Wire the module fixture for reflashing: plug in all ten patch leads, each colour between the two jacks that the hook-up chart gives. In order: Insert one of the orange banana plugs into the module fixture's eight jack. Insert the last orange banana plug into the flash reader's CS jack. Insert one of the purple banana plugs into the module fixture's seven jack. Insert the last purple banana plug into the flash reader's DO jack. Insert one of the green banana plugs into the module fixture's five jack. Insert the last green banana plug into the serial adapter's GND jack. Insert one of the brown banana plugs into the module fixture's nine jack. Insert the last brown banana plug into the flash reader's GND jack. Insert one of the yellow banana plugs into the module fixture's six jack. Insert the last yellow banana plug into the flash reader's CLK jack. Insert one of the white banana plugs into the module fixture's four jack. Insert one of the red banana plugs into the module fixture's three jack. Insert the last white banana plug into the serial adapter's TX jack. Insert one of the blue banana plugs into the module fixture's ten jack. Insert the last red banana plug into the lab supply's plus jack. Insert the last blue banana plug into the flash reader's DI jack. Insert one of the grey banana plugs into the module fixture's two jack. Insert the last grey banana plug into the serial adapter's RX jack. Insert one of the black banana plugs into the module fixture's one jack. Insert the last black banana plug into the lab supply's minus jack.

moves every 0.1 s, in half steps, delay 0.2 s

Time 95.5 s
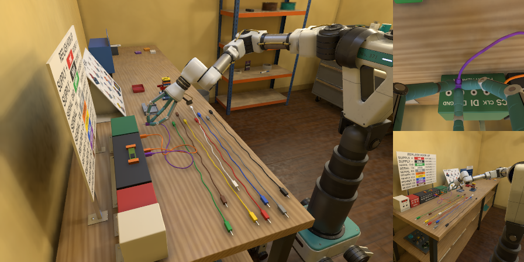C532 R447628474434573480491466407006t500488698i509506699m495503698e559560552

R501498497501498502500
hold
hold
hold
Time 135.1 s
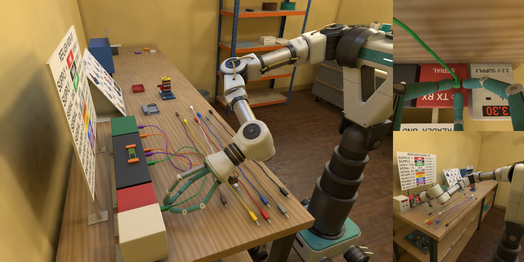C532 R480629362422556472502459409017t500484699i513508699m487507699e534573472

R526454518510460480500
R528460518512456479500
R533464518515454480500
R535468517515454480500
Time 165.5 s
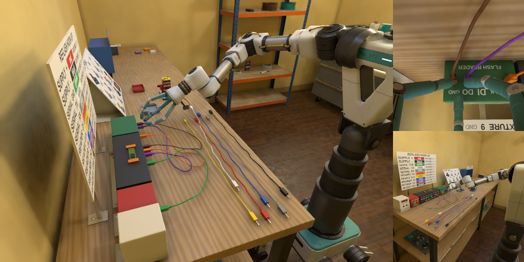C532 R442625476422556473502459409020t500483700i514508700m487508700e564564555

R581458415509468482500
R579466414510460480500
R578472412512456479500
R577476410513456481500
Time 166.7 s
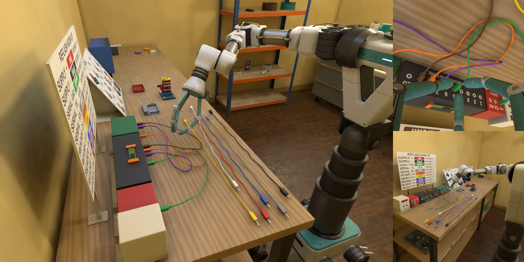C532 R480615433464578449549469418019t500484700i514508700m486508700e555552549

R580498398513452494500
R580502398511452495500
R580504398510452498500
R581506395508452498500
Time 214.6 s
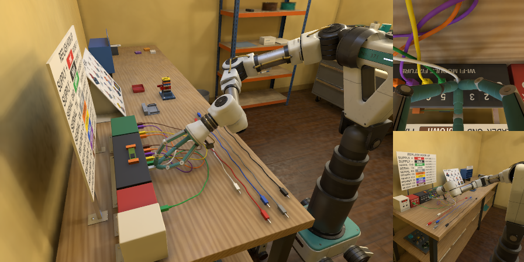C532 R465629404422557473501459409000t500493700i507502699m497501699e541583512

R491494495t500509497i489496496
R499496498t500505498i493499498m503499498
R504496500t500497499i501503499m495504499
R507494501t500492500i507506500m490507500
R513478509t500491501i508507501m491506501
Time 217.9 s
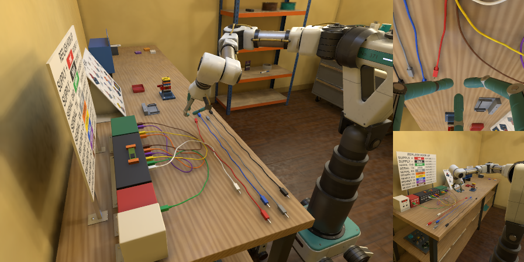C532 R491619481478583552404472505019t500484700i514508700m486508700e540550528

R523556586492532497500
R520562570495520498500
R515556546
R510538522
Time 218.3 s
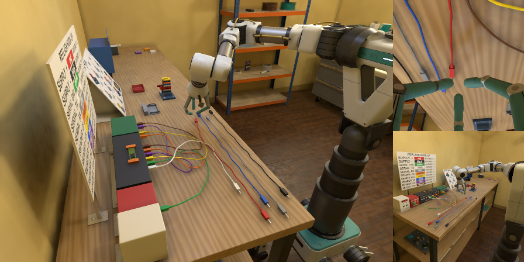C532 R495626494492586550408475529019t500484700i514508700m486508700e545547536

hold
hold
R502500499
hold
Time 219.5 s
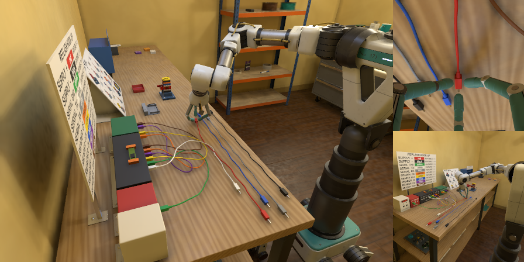C532 R497637500494586550409475532019t500484700i514508700m486508700e548551540

hold
Rt500499500
hold
hold
Rt500504500i496497500m504497500
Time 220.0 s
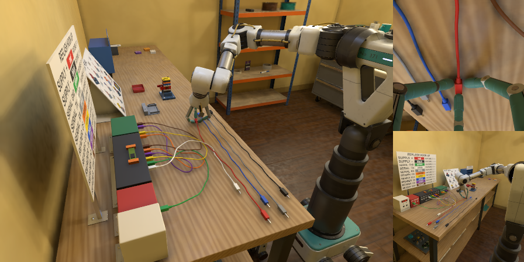C532 R497640500493587549408475531018t500485699i514508700m486508700e548552540

hold
Rt500504500i496497500m504497500
Rt500499500i500500499m505497500
hold
Rt500504499i494497498m505497498
Rt500509497i489493496m510494495
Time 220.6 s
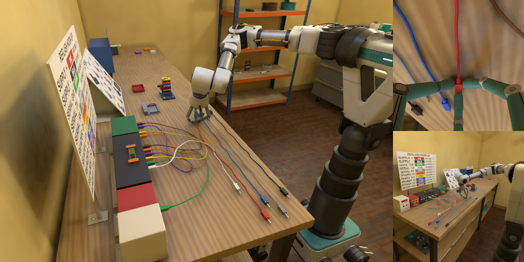C532 R497639500493587549408475531014t500486700i512507700m488507700e548552540

R502500499500500500500i490494497
R503488496i491494497m509495497
R501468493i491493497m506497499
R500442478500492500500t500508498i490492496
R501420455503482501500t500509497i489489495e489470485
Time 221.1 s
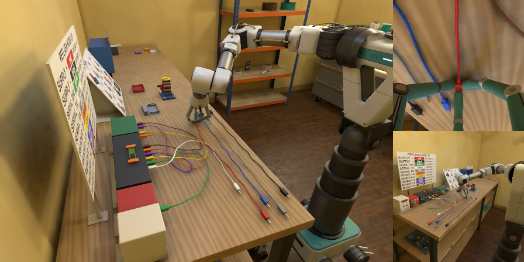C532 R497639500493587550408475531009t500489699i509507699m492504698e548552540

R502418435505470502500e481466474
R501428424505460502500i490488495
R502442420507456501500
R502454420507452501500i490487494
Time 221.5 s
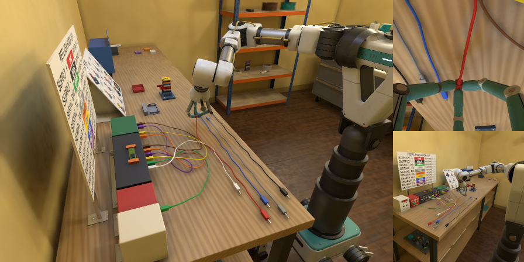C532 R496629494489586550406474524006t500489699i508507699m494503698e546548538

R501462418506452504500
R500468416506452504500
R500472416504452505500t500509497i491486494m501500500
R499476414506452504500e482488467
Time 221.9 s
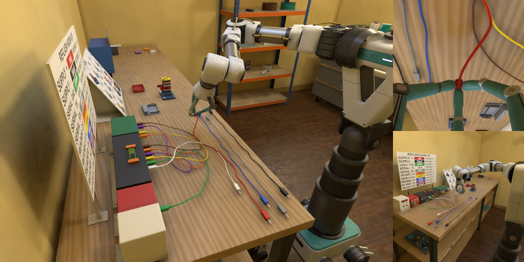C532 R495621482475584548404473498006t500489699i508507699m495503698e543545532

R496482413504452505500e483488464
R496484413504450505500
R496488413504450505500
R495488416503450505500
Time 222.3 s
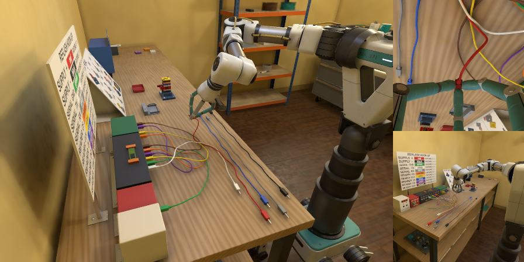C532 R493617468461582542408471472006t500489699i509506699m495503698e539543526

R493492415503452505500
R493494415503452505500
R491498416503452507500e491498476
R489500417503450507500t501510496i490487494m500501500
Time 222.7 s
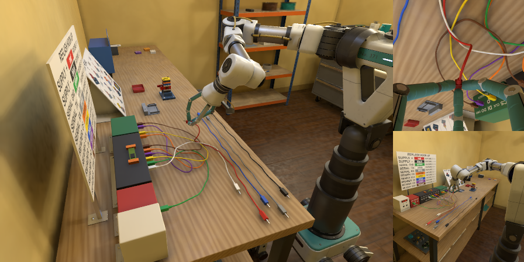C532 R491616453449580531420470448006t500489699i509506699m495503698e537543520

R489500417502450508500
R487502417501450506500
R485506418501450506500
R481508418499450507500
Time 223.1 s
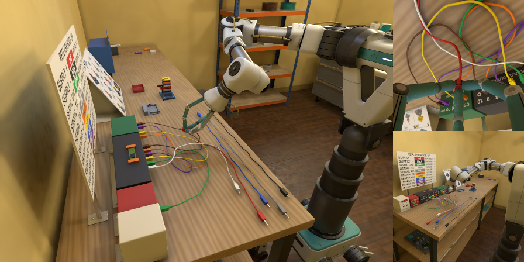C532 R488616439440578518438469428006t500489699i509507699m494504698e535542516

R480512421499450507500e498508496
R476514423499452507500
R474518422499452507500
R469522422499450507500
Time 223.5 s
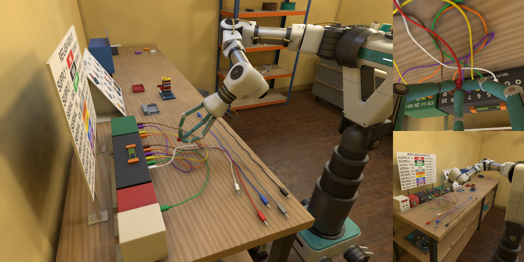C532 R485617425435576500461467414006t500489698i509507699m494504698e534544513

R461534419498456505500t501510497i489487494m501499500
R449544416498464505500t501511496i488485493m502498500e491526467
R446550424497476504500t501513495i486484492m503498499e488528457
R448546443t501513496m503498499
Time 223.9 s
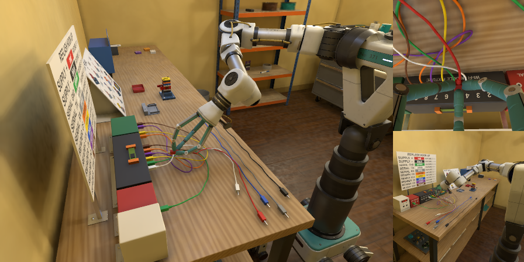C532 R479621411434573483486466407006t500489699i509507699m494504698e534546511

R464536466t501512496
R479520483t501510497i489486494m501499500
R492506493t501509497i491488495m499500500
Rt501509497
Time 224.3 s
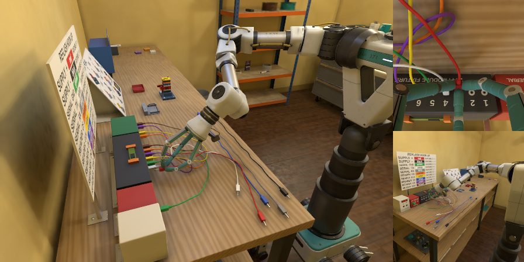C532 R471629400436573476496465406006t500489699i509506699m495503698e532550504

Rt501510497i489487494
Rt501508498i492489496
Rt500507498i493491496m499501500
Rt501509497i491489495m500500501
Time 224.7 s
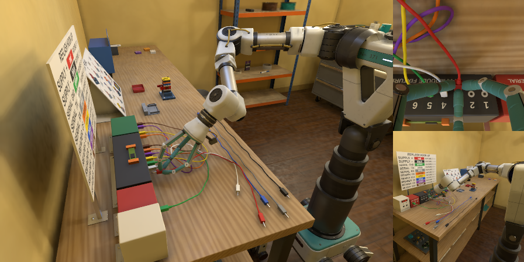C532 R470630399435572475496465406006t500489699i509506699m494503698e532551503

R500496500503496496500t500507498i493492497m503498499
R497496499503494492500
R493494499505494491500i493491497m502499499
R492494497503494492500t500508497i491489495m502499499
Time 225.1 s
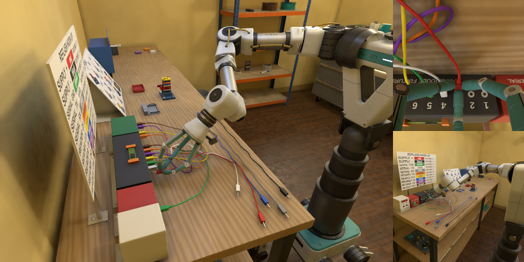C532 R470630399436573475497465406007t500489699i509507699m494504699e531551503

R491494495t500507498i493490496m499501500
R491496495502498499500t500506498i493491496
R493496494t500507498i492490496m501500500
R493496494i493492496m502499499
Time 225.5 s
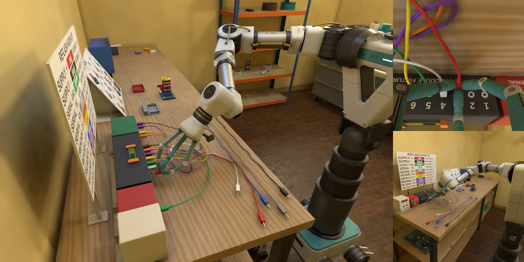C532 R468630399440576474498467406006t500489699i509506699m495503698e531549503

Rt500506498i493492497m500499500
R496498497m499500500
Rm502499500
R502498499
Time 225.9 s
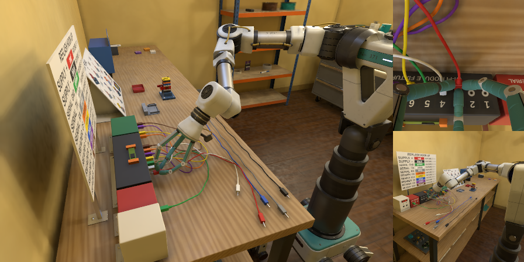C532 R467630399440576475499467405006t500488699i509507699m495503697e531548502

hold
Rt500507498i492491496m500500499
R502500499498500505500t500511496i488488494m506497497
R504500500495500513500t500514495i484485492m510494495
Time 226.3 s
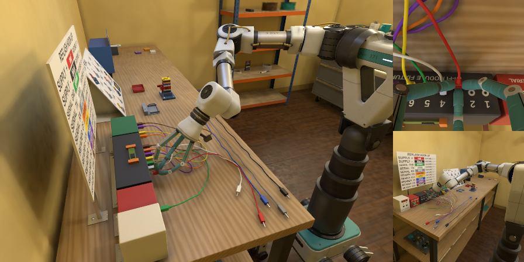C532 R467630399440576475499467405006t500488699i509507699m495503698e531548502

R502502499492500520500t500512496i486487493m507496497
R499502498492500520500t501513496i484485492m508495497
R494502496493500514500t501514495i483484491m508495497
R490498494t501516494i481483490m510494496
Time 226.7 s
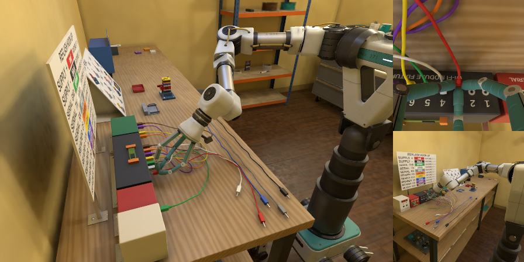C532 R466630399436572473500465406004t500489699i509506699m497501696e532551503

R488498493498500505500t501519493i478482488m512494495
Rt501520492i477481487
Rt501519492m512494495
Rt501520492m511494495
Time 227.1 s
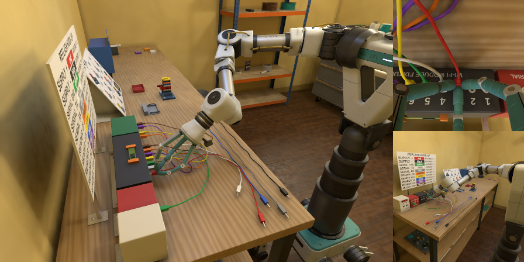C532 R465630398432567471502463407003t500489699i509505699m499500696e532554504

Rt501519493
R496498497
Rt501514495i483485491m508496497
R504498498498502505500t500505498i494495497m503499499e500502500
R511500499496504511500t500499500i501500500m499500500
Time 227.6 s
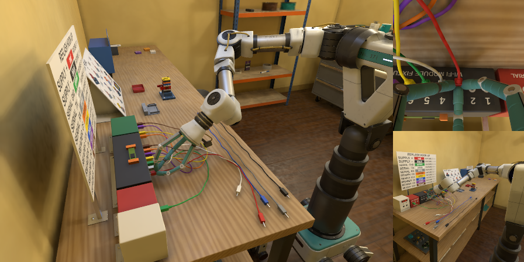C532 R465630398431567471503463407002t500489699i509505699m499500695e532554504

R519502502494508516500t500499500i501501500m499501500
R526502503493508517500t500499500i501500500m498501500
R527502505494508516500
R523500502495506513500
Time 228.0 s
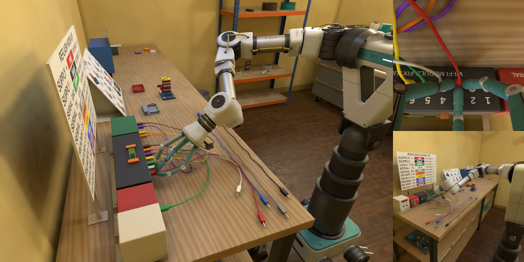C532 R466630398427562472502461408006t500487699i511507699m498501695e532556504

R514500502m497502501
R509500500498502505500i501501500m494504502
Rt500499500m493504503
Rt500499501m494503503
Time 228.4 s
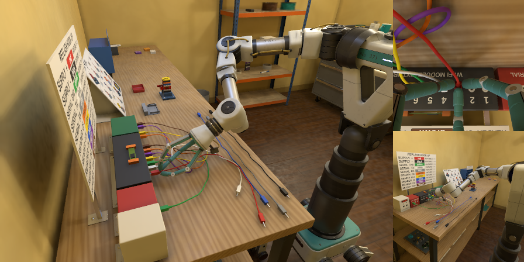C532 R468630399422557473502459409008t500487699i512506699m496502696e532560505

Rm496502502
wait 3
R502498499
hold
hold
Rt500506500i496498500m504498500
hold
Rt500506500i496498500m504498500
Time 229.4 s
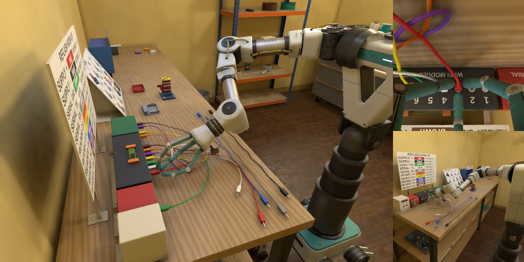C532 R469630399422556473502459409015t500486700i513507699m488507699e533561505

Rt500506500i496497500m504498500
Rt500501499i496497500m504498500
Rt500500499i500499500m504498500
Rm504498500
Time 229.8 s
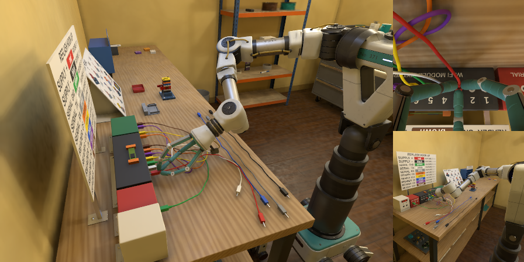C532 R469630399422556473502459409004t500492700i509506700m493504699e533561505

Rt500502499i497498498m501499499
Rt500507498i490494497m507496497
Rt500508497i489494496m508495496
Rt500506498i492495497m507496497
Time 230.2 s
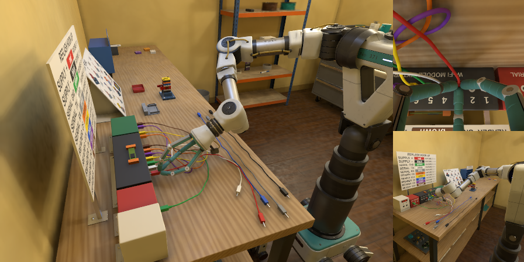C532 R469630399422556473502459409002t500492699i508505700m496502700e533561505

R499498498
R494496496
R490494494
R488492493t500506498i492495497m508495497
R484490494t500507498i490495496m508495496
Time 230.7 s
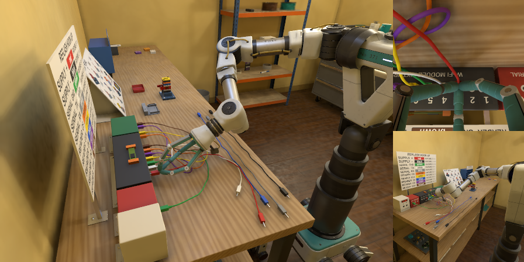C532 R468630399422556473502459409000t500494699i506503699m496502699e533561505

R481490493t500506498i491496497m507496497
R479492492
R479492492
R479494492t500507498
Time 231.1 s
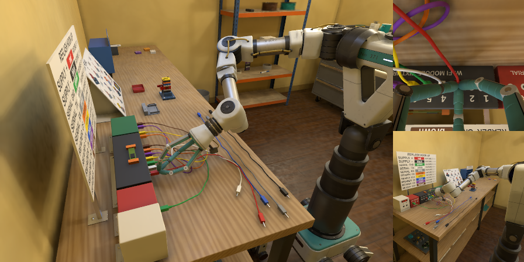C532 R468629399422556473502459409000t500493699i507502699m497502699e532560504

R484494494
hold
R484494494
hold
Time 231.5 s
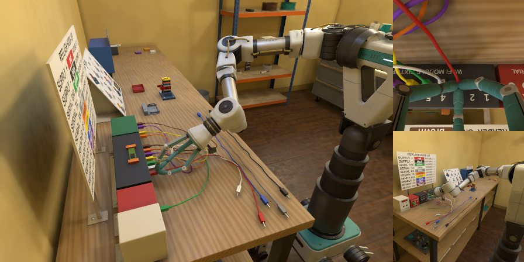C532 R466629398422557473502459409000t500492699i507502699m497502699e532560503

hold
R492496497t500506498i492498497m505497497
R500496500t500500499i498501498m499501499
R505496502t500494500i504505500m491505500e502496508
R510494502t500492501i507506501m489506501
R520478504t500491502i508506502
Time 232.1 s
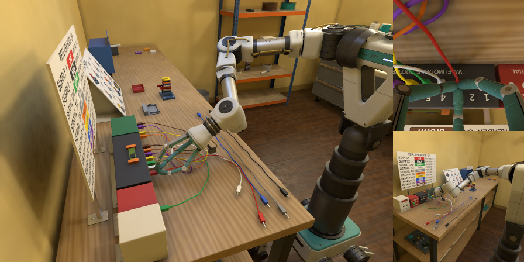C532 R466629398422557473502459409000t500492698i507502699m496502698e532560503

R530460503501496497500t500497501i504503501
R545442501504488489500i501501500
R557436499508480480500
R568440499512472474500
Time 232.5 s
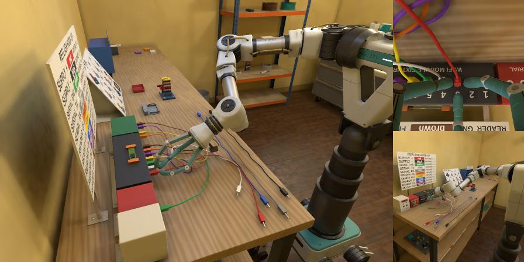C532 R468627398422556472502459409020t500483700i515508700m486508699e532558505

R575450495515468471500e509422538
R581460493516464473500e510422531
R585468488517462474500e509428520
R590478488517462476500
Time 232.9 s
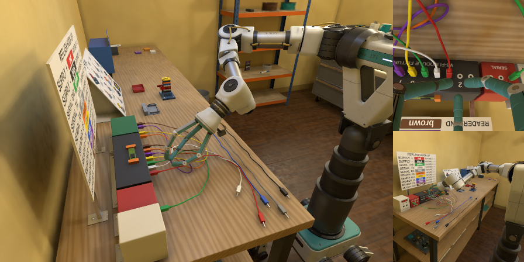C532 R478618398433566466510463408020t500484700i514508699m486508699e533548511

R595484486517460479500
R597492485517458481500
R601500483516458483500
R604508481514456487500
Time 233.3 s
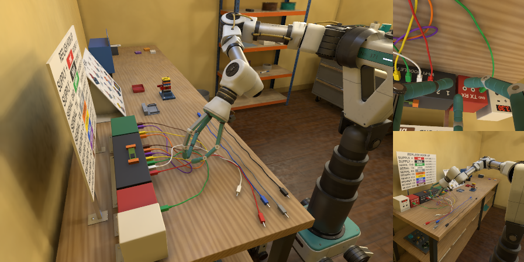C532 R493615396451577460525469408020t500484700i514508699m486508699e535538513

R605516483513454490500e502476495
R607528482509454491500
R602538482508454494500
R596558483505458496500
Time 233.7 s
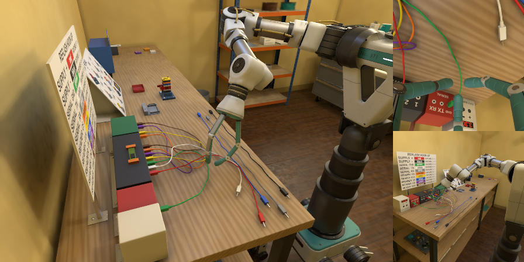C532 R511617393467584457544473414020t500484700i514508699m486508699e535533513

R583572485504466498500
R562574490502478499500
R540562492
R522540496500494500500
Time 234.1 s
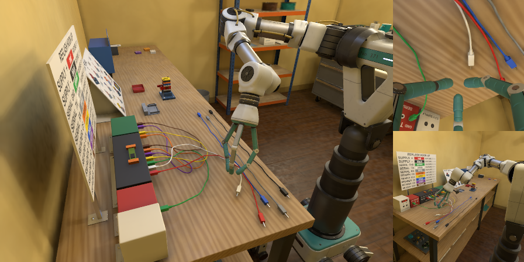C532 R527625390480586454562475426020t500484700i514508699m486508699e534535511

R510520498
hold
hold
hold
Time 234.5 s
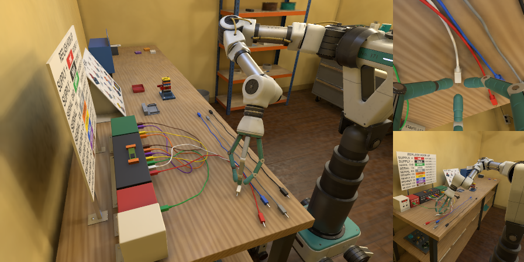C532 R532633389482587453566475429020t500484700i514508699m486508699e533542509

R500506500
R500516500
R500522500
R501524497e498512496
R501522497
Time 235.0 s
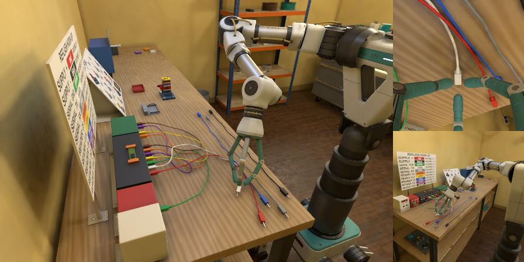C532 R532635389483587453566475430020t500484700i514508699m486508699e533543509

R502520499
hold
hold
hold
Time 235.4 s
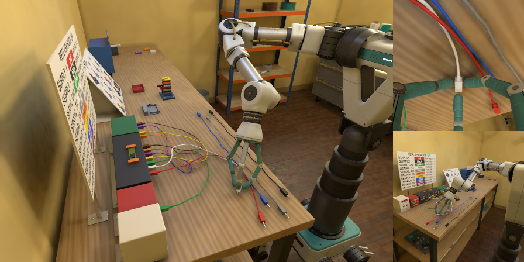C532 R531639389483587453566475430020t500484700i514508699m486508699e533545508

R504500498t500503500i498499500m502499500
Rt500505500i496498500m504498500
Rt500505500i496498500
Rt500505500i496497500m504498500
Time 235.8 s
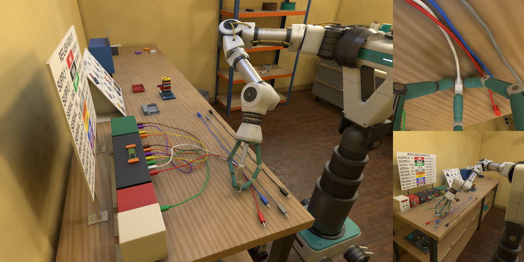C532 R531640390483587453566475430017t500486700i513508699m487507699e533545508

Rt500503499i497498499
Rt500507497i491494496m508496497
Rt500511495i485491493m514492494
Rt500512495i485490493m516491493
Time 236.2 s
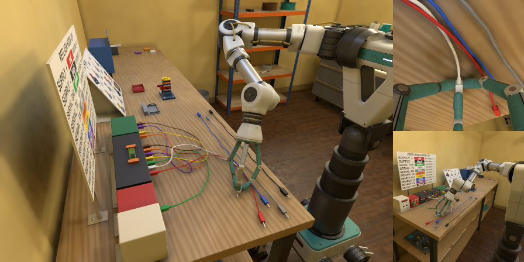C532 R531640389483586453566475430012t500489700i511507700m489506700e533545508

R502496499m513493495
R502480499502502499500i486489493m510494496
R498456496502504499500i486488493m509495497
R489426492500516500500m507496498
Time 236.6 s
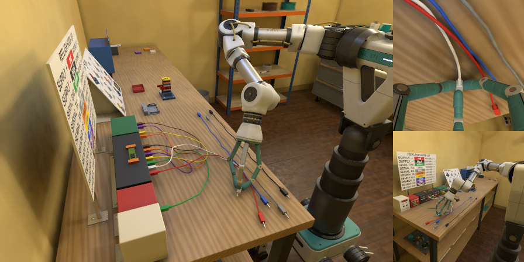C532 R531639389482586453567475430007t500490699i510508699m493504697e533545508

R478406486500528500500t500509497i489488495m501500501
R461402479498538501500t500507497i492488495m499502501
R447410472498544501500e498452468
R432428464495548504500i492487495e495464462
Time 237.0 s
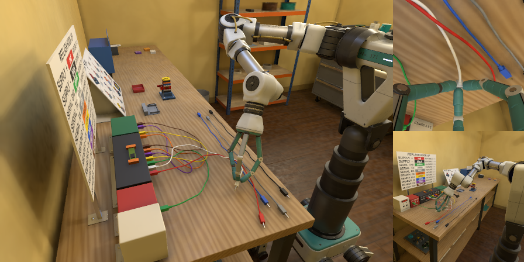C532 R529628388478586455559475424005t500490699i509508699m496502697e533540508

R420446458494548505500
R413468457493548508500
R408486455491548509500
R409504457492546511500t500509497m499499500
